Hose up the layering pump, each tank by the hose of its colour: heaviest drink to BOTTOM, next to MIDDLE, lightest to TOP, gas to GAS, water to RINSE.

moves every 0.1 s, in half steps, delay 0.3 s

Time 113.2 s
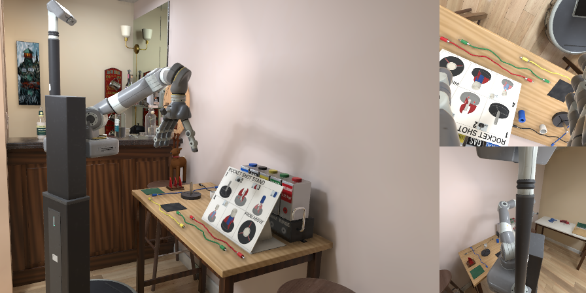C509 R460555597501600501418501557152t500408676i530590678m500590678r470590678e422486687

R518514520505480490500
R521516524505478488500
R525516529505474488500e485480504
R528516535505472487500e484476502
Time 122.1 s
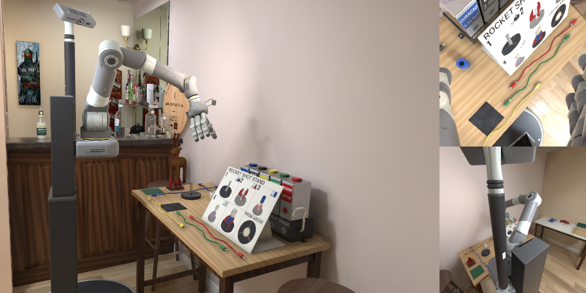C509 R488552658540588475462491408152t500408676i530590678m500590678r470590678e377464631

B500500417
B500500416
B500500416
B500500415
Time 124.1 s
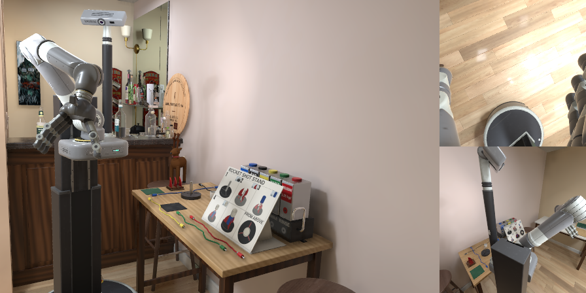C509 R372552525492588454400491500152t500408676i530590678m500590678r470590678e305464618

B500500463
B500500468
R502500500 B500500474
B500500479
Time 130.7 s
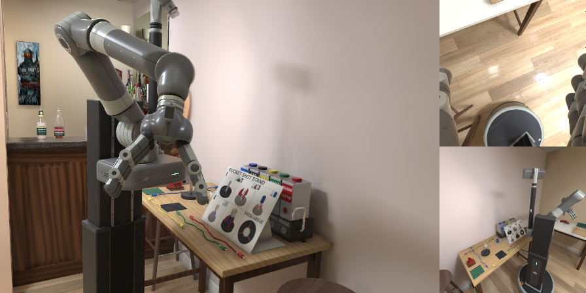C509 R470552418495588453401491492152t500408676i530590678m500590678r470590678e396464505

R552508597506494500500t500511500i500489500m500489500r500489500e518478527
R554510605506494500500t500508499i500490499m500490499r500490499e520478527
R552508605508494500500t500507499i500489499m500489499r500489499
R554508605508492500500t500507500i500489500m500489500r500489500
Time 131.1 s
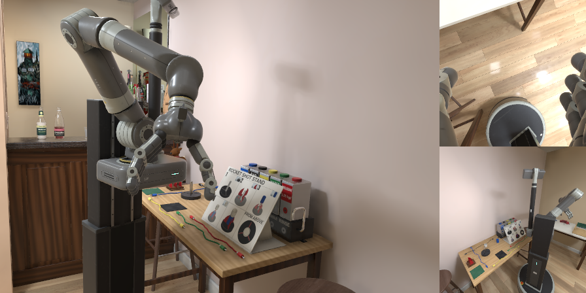C509 R479553434497589455401491489137t500419677i530578679m500578679r470578679e399459510

R554510605508492500500t500507500i500488500m500488500r500488500
R552510607508494500500t500507500i500487500m500487500r500487500
R552510607508494500500t500508500i500488500m500488500r500488500
R552508607508494500500t500509499i500488500m500488500r500488500
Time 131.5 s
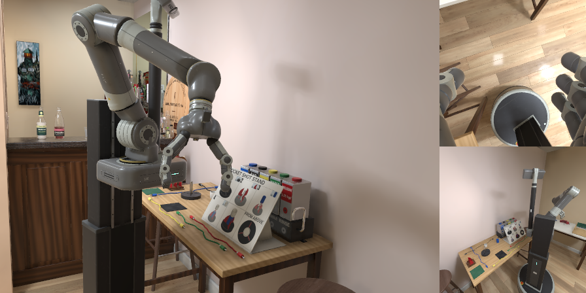C509 R489555455499591459402492484119t500425676i530567678m500567678r470567678e403455515

R552508607510492501500t500509499i500488500m500488500r500488500
R550510607510492501500t500510500i500488500m500488500r500488500
R548510609508494500500t500510500i500488500m500488500r500488500
R548510611508494500500t500511500i500488500m500488500r500488500
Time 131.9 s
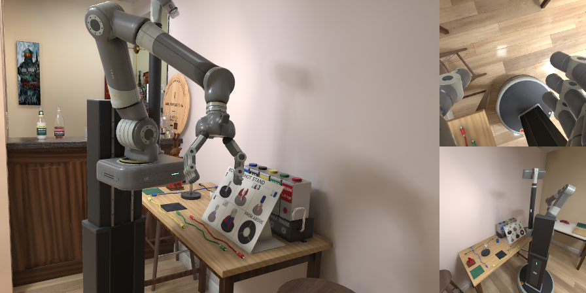C509 R501557482501593464403492479093t500435676i530551678m500551678r470551678e413450522

R546510610510492499500t500511500i500495500m500495500r500495500
R544510610510492499500t500511500i500495500m500495500r500495500
R542508608510494499500t500512500e548488541
R537508594508494500500t500512500e544488542
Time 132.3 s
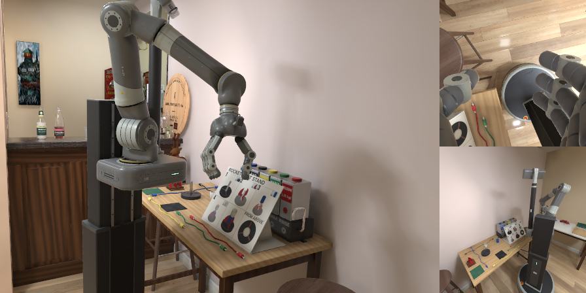C509 R511560506502595469404493473069t500446676i530538678m500538678r470538678e423447528

R530506578506494500500t500503500i500498500m500498500r500498500e535498514
R526506569508496500500t500501500i500499500m500499500r500499500e529506484
R524506567508496500500t500502500i500499500m500499500r500499500e533510474
R524508573506496502500t500501500e539510474
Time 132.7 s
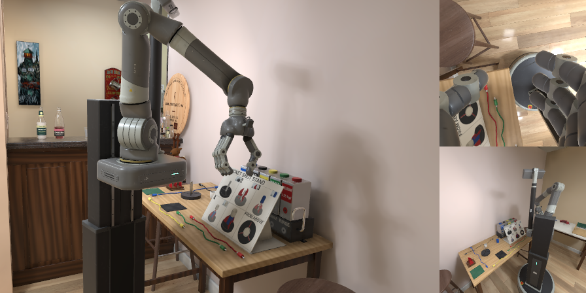C509 R518562525503596473405494469056t500457676i530536678m500536678r470536678e431445535

R524508579506496502500t500505500e543512474
R524508579506494500500t500509498i500496499m500496499r500496499e548516465
R525508583508494500500t500501500i500501500m500501500r500501500e559526449
R523510591508494502500t500502500i500501500m500501500r500501500e577540438
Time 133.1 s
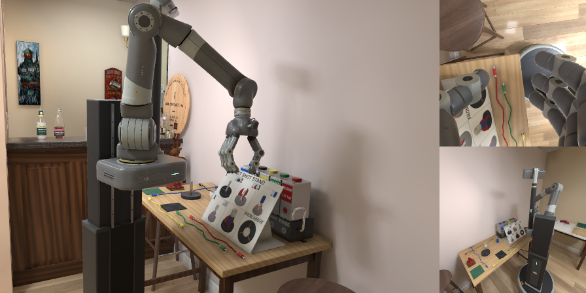C509 R524564544502597477406495466054t500458676i530535678m500535678r470535678e441447531

R524512601508494502500e584542457
R524512609508494502500e578530496
R518512613508494502500e573520522
R515514615510494501500e570520530
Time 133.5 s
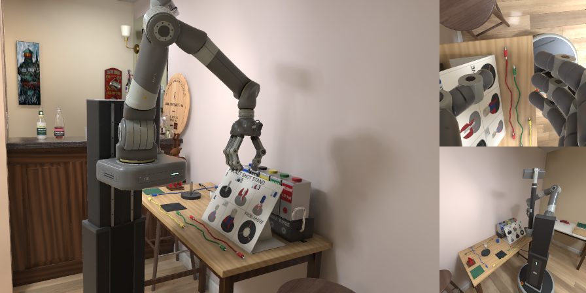C509 R529566564502598483408495462050t500462676i530535678m500535678r470535678e458454521

R514516615510494501500e572524534
R516516615510494501500e572528538
R517518617510494501500e570532542
R516522615510494501500e569536546
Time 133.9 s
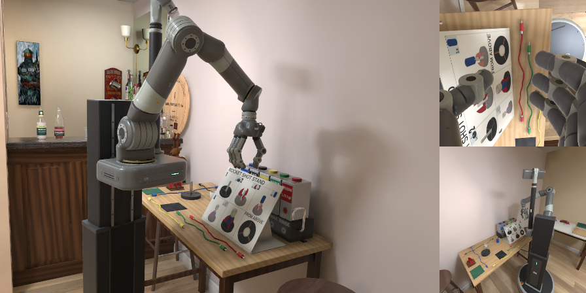C509 R533569589501599488410496458050t500462676i530535678m500535678r470536678e475459528

R518526613510494499500e567540550
R520530611510494499500
R519536595510494501500
R518540567
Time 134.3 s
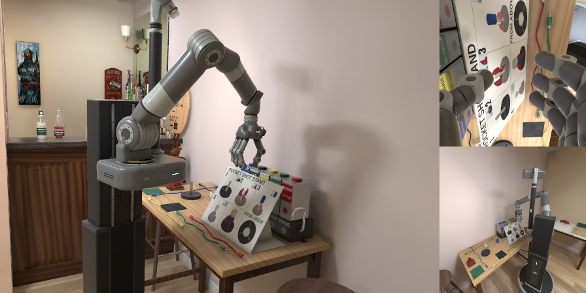C509 R536574615499600494412497453050t500462676i530536678m500536678r470536678e491468540

R512530535
R505512512504500498500
hold
hold
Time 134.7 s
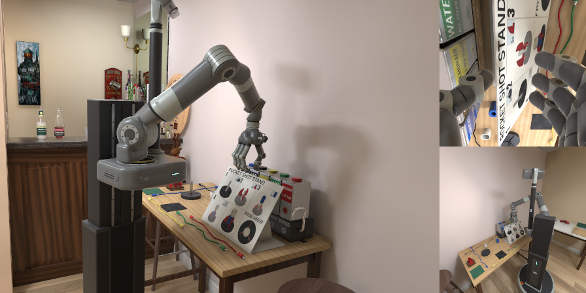C509 R539582631497600498413497451050t500462676i530536678m500536678r470536678e501476550

hold
hold
hold
hold
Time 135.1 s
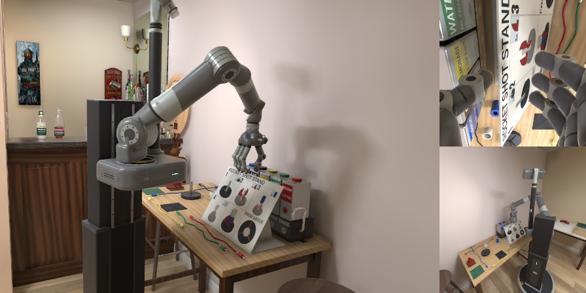C509 R539583631498600499413498451050t500462676i530536678m500536678r470536678e501476549

R500498500
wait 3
R504528504500498500500t500505500i500495500m500495500r500495500
R509554510
R509562510t500505500
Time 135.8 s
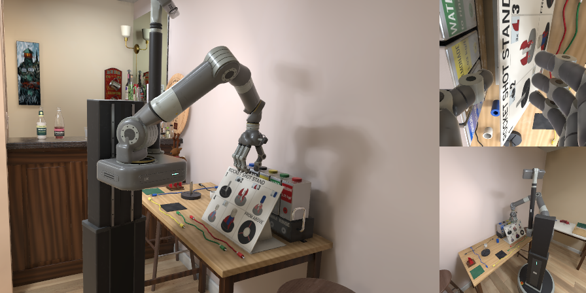C509 R540582632498600499413498451050t500462676i530536678m500536678r470536678e501476549

R502552504t500505500i500495500m500495500r500495500
R498534498t500505500i500495500m500495500r500495500
R498518498t500505500
Rt500505500i500495500m500495500r500495500
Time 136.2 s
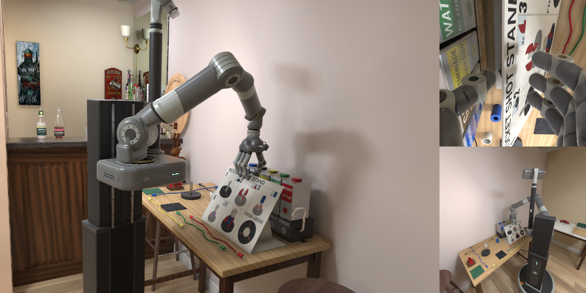C509 R541593633498600499413498450041t500467676i530531678m500531678r470531678e506483552

R500502500t500505500i500495500m500495500r500495500
Rt500505500
Rt500505500i500495500m500495500r500495500
Rt500504500i500495500m500495500r500495500
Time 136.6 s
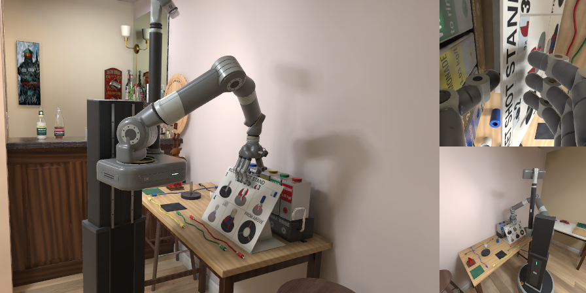C509 R541597633498600499413498450030t500472676i530526678m500526678r470526678e507484552

Rt500504500
Rt500504500i500495500m500495500r500495500
Rt500504500i500495500m500495500r500495500
Rt500504500i500495500m500495500r500495500
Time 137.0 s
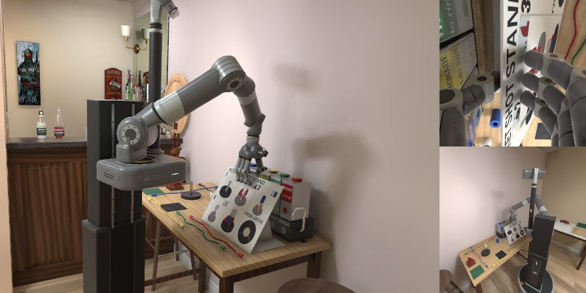C509 R541597633498600499413498450020t500477676i530521678m500521678r470521678e507484552

Rt500504500i500495500m500501500r500501500
Rt500504500i500495500m500502500
Rt500504500i500499500
Rt500504500
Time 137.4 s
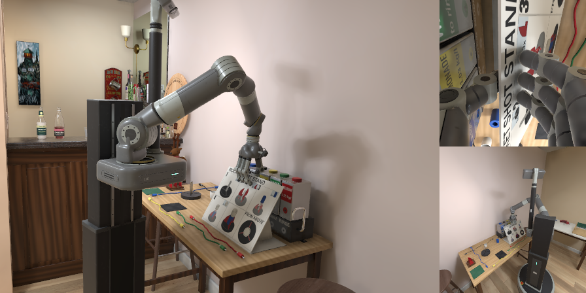C509 R541597633498600499413498450010t500482676i530515678m500515678r470516678e507483552

Rt500503499i500497499m500497500r500497500
Rt500509496i500492497m500494498r500493498
Rt500515493i500488496m500490497r500490497
Rt500516492i500487495m500491496r500491496
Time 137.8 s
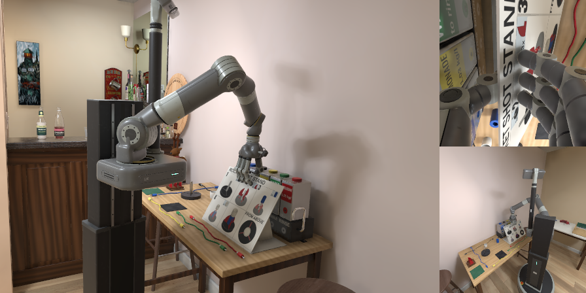C509 R541597633498600499413498450009t500485676i530515679m500518678r470518678e507483552

Rt500516493i500487495m500491497r500491497
R498498498t500515493i500487495
R492492494e495494486
R479486487i500487495
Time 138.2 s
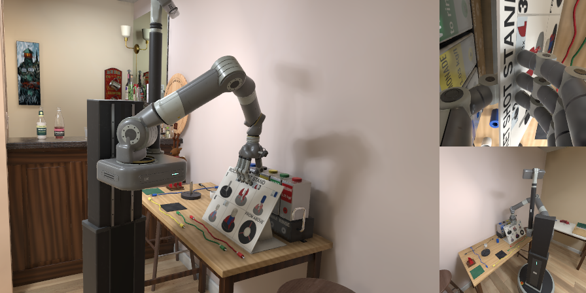C509 R541597633498600499413498450003t500488674i530513678m500514677r470514677e507484553

R469482482
R459478476
R450476471
R446478469
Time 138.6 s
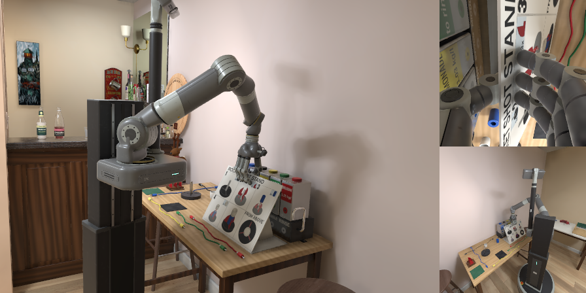C509 R538595631498600499413498450002t500488674i530512678m500513677r470513677e505481549

R444480467
R446480469e464468470
R450482471
R456476472m500493497r500491496
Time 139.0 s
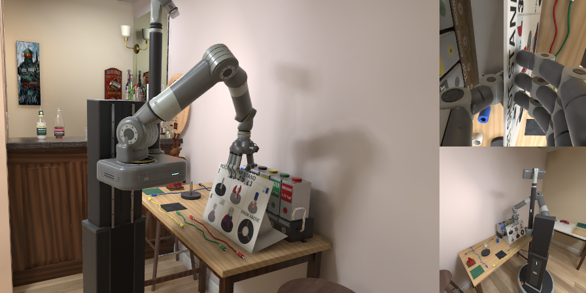C509 R527590624499600499413499450000t500489674i530512678m500512677r470513677e496472543

R463464478
R469456482
R473454483e465482478
R475460485e478496467
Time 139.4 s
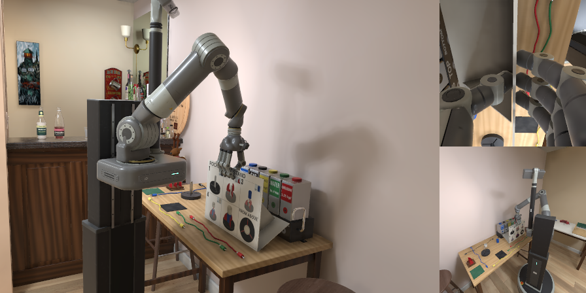C509 R517586618499600500413499450000t500490673i530510678m500512677r470513677e487465538

R475468485e482498469
R479480487e485496481
hold
R498498498
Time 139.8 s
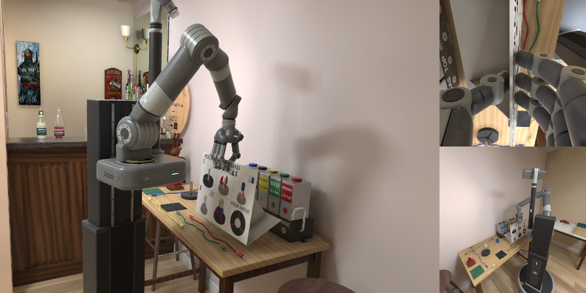C509 R511577615499600499413499450000t500490673i530510678m500512677r470513677e482462533

hold
R500496500
R504496494
R511496479
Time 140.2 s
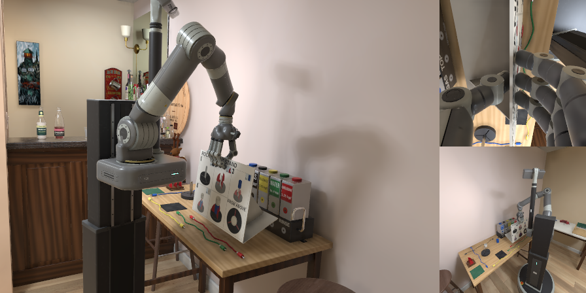C509 R508575613498600499413498450000t500490673i530510678m500512677r470513677e480461530

R520496459
R529496442t500512495i500489495m500493497
R540496422500498500500
R551496401500494500500e480524427
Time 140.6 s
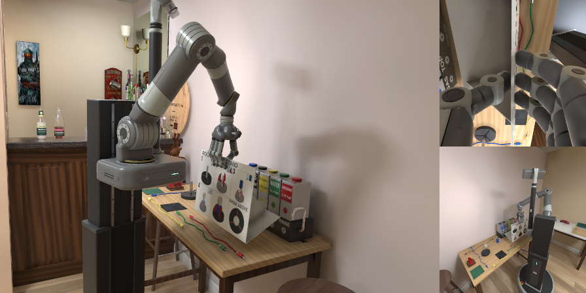C509 R510575610498600499413498450000t500490673i530510678m500512677r470513677e478462527

R558494391500492498500e478532421
R562494386500490498500e478532427
R562496386498488500500e480534435
R562498388498486500500e485538441
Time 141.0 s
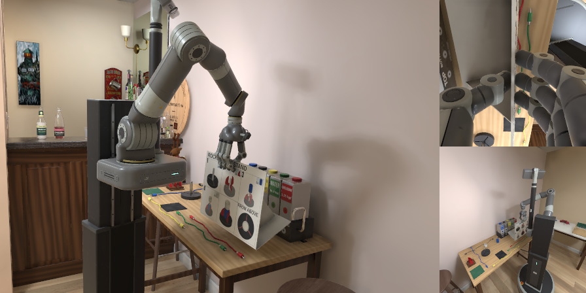C509 R518574595498600500414498448000t500490674i530510678m500512677r470513677e475465516

R564498388498484500500e487542443
R564498388498480498500e491544448
R564498390498478498500e495548452
R566498392498474498500e502550456
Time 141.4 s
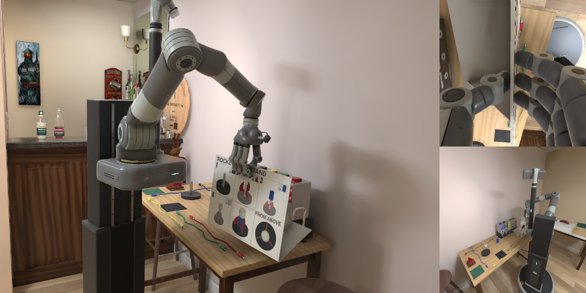C509 R534573566498600500420498439000t500490674i530510677m500512677r470513677e470476497

R568500392498470498500e508554461
R570502392498468500500e512556467
R572502398500466500500e521558475
R577502404500462498500e529560480
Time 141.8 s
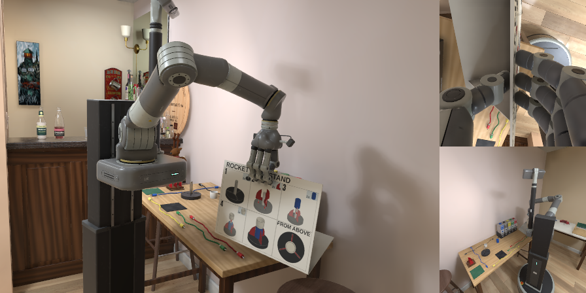C509 R547573545498600499431498428000t500490674i530510677m500512677r470513677e470484488

R581506409498458498500e539562490
R588508419498456498500e552566501
R595510439498452498500e565566516
R602514464498448496500e578562534
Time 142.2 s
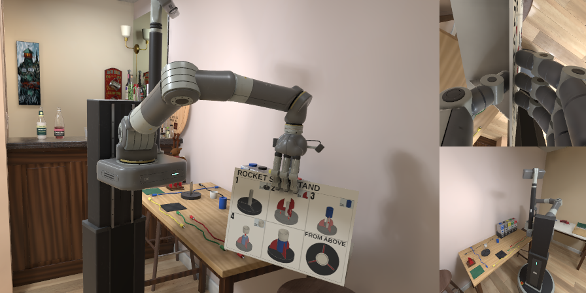C509 R565574519498600500456499410000t500490674i530510677m500512677r470513677e477501482

R602530488498446496500e583566545
R594552505498448498500e581572554
R575566512498460498500t500512495i500489496r500490496e561568547
R549570511498474496500
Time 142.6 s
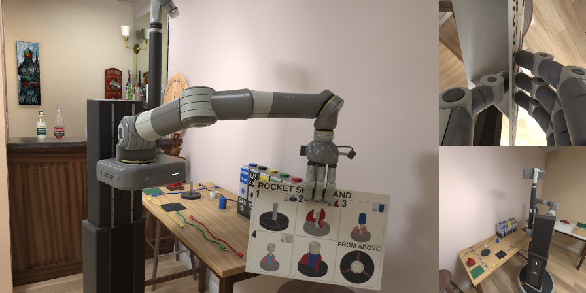C509 R587578507499600499492499400000t500490674i530510677m500512677r470513677e493516489

R524562507498486496500
R510548505
R504528506500498496500
R502510504
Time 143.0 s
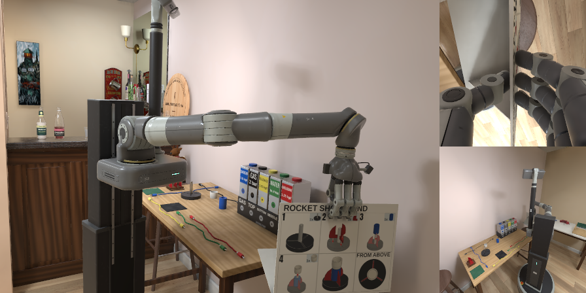C509 R600593508498600499518499402000t500490674i530509678m500511677r470513677e503529496

hold
hold
hold
hold
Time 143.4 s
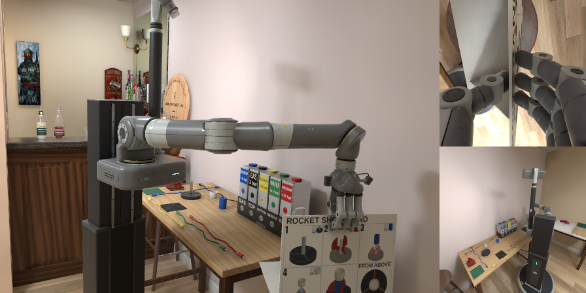C509 R601598508500600498520498402000t500489674i530509678m500511677r470512677e503531496

R498510502
R498524502
R498528502
R498524506
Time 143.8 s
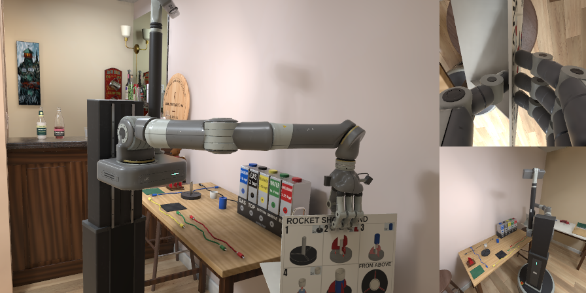C509 R601598509500600498520498402000t500489674i530510678m500511677r470512677e503532496

R497514516
R494508528
R490508543e500508498
R487510553
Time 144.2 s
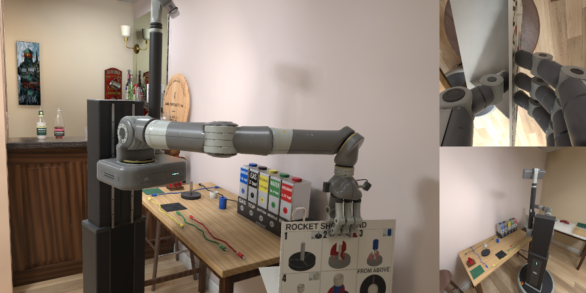C509 R601605510500600498520498402000t500489674i530510678m500511677r470512677e503534495

R485514559
R485516561
R487518557
R489520549
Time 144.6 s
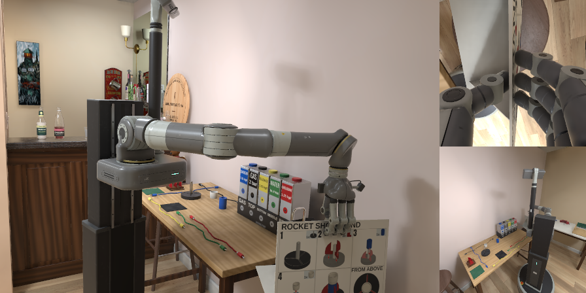C509 R599607520500600498520498402000t500489674i530509678m500511677r470512677e503535495

R492520539
R494520528
R495516518
R498510508e502516502
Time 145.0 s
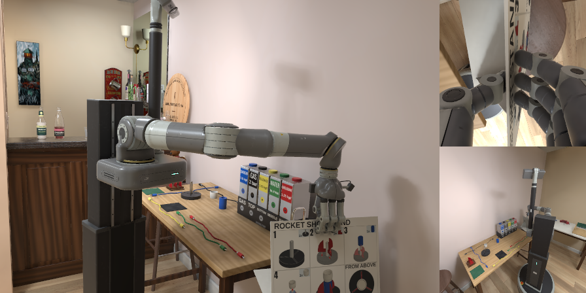C509 R596611532501600498520498402000t500489675i530509678m500511676r470512677e504535496

R500508500e502512502
Rt500515493m500494498
R500506496
hold
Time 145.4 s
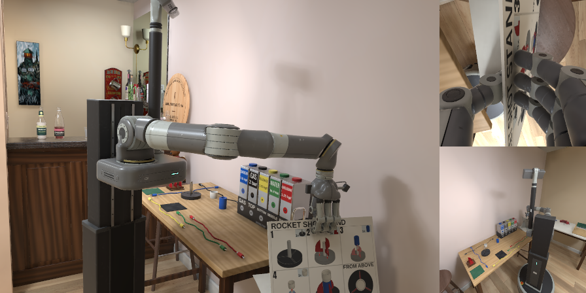C509 R595613536501600498520498402000t500488675i530509677m500511676r470512677e504537497

hold
R494508504502496502500
R487512515502492502500
R483516523500490502500
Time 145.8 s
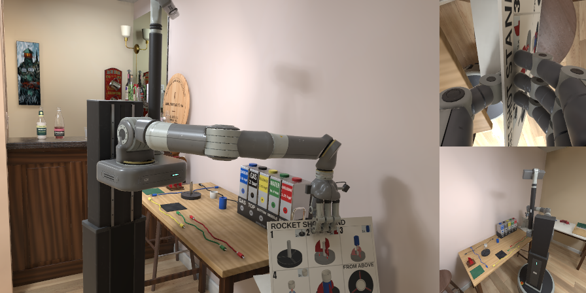C509 R595613536501600498520498402000t500488675i530509677m500511676r470512677e504537497

R479520527500488500500
R482524529500490502500t500517492m500496499r500493497
R483520523500494502500e502518500
R491516519502496502500e504516502
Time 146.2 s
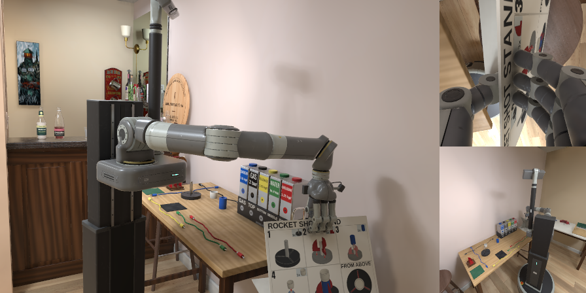C509 R592615541501600498527498404000t500487676i530509677m500510676r470510676e504537496

R493512510e502508502
R496510504e500506500
Re500510500
hold
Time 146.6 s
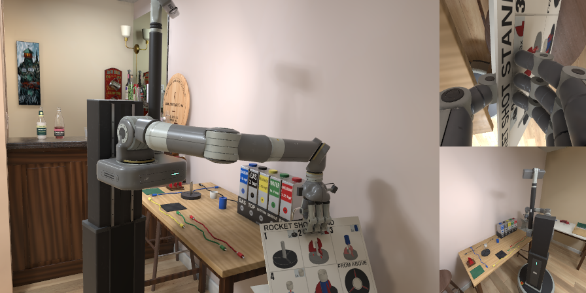C509 R590617545502600496529496404001t500486676i530510677m500511676r470511676e504538497

hold
Rt500514494i500492497m500497499r500495499
Rt500505498i500497499m500499500r500498500
Rt500499500i500501500m500501500r500501500
Rt500498500i500502500m500502500r500502500
Rt500497500i500503500m500503500r500504500
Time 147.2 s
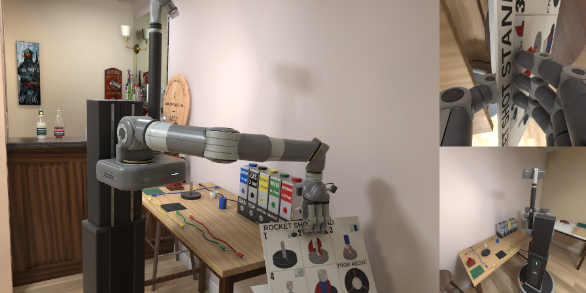C509 R590617545502600496529496404002t500486676i530510677m500511676r470511676e504538497

Rt500496499i500504500m500504500r500504500
R498506502t500486499i500514500m500514501r500515501
Rt500480500i500519500m500520501r500520501
Rt500477500i500528500m500529501r500529501
